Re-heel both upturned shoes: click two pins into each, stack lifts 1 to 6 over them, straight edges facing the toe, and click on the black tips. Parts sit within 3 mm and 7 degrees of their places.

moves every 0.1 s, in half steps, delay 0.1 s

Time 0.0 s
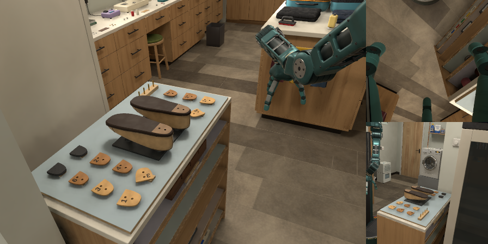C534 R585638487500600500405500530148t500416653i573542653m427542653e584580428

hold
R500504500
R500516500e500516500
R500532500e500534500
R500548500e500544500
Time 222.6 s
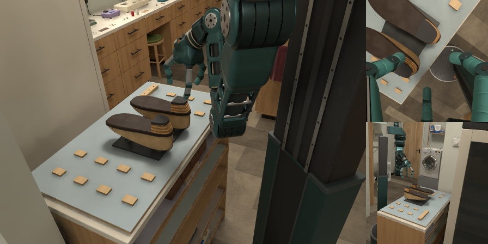C534 R496605457485598513590519461085t500449653i544526652m456525652e525609409

hold
hold
hold
hold
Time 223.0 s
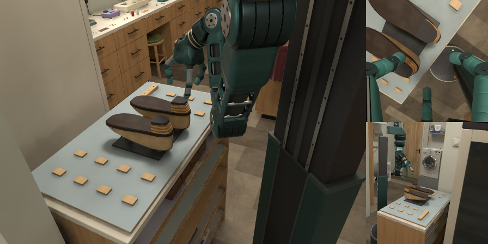C534 R496605457485598513590519461085t500449653i544526652m456525652e525609410

hold
hold
hold
hold
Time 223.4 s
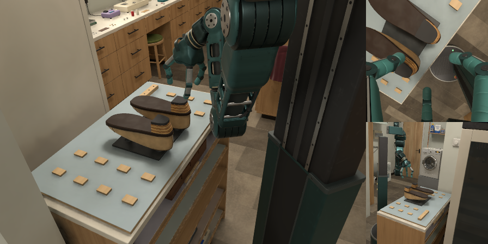C534 R496605457485598513590519461085t500449653i544526652m456525652e525609410

hold
hold
hold
hold
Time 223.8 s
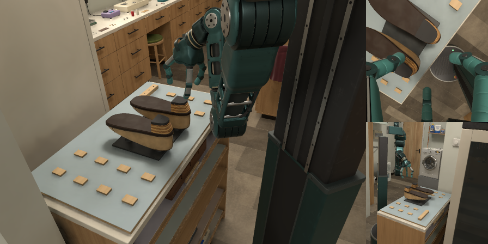C534 R496605457485598513590519461085t500449653i544526652m456525652e525609410

done
